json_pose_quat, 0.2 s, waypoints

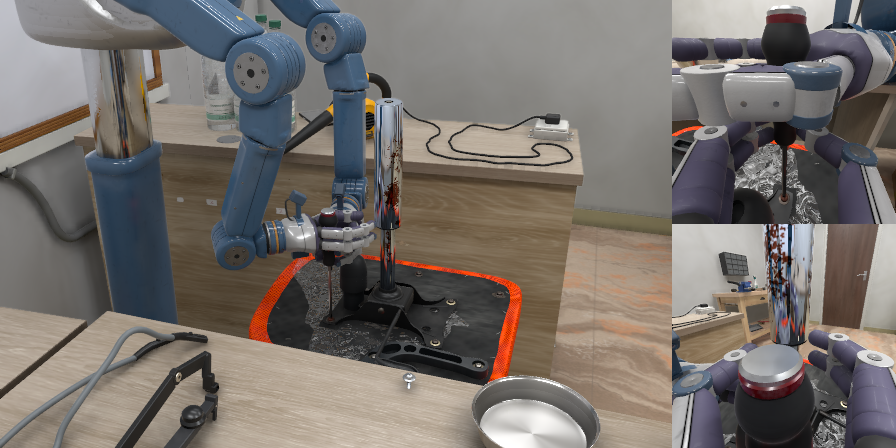R 485 -113 836, 81 59 2, 59 -81 0, 50, tips 0 -34 145, 12 33 147, -12 33 147. L 433 -142 779, 16 -98 -12, -99 -16 -5, 17, tips 0 19 145, 12 -17 146, -12 -15 147. Camera 831 -1193 1364, -31 85 -42, 94 34 -2
{"right": {"position": [0.485, -0.113, 0.836], "rotation": [0.221, -0.667, -0.216, -0.678], "gripper": 0.050, "thumb": [0.000, -0.034, 0.145], "index": [0.012, 0.033, 0.147], "middle": [-0.012, 0.033, 0.147]}, "left": {"position": [0.433, -0.142, 0.779], "rotation": [0.416, 0.558, -0.499, 0.516], "gripper": 0.017, "thumb": [0.000, 0.019, 0.145], "index": [0.012, -0.017, 0.146], "middle": [-0.012, -0.015, 0.147]}}

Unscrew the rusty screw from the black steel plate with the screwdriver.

{"right": {"position": [0.486, -0.112, 0.836], "rotation": [0.221, -0.668, -0.216, -0.677], "thumb": [0.000, -0.035, 0.145], "index": [0.012, 0.032, 0.146]}, "left": {"position": [0.434, -0.142, 0.779], "rotation": [0.418, 0.558, -0.498, 0.516], "gripper": 0.002, "thumb": [0.000, -0.002, 0.137], "index": [0.012, 0.006, 0.135], "middle": [-0.012, 0.006, 0.137]}}
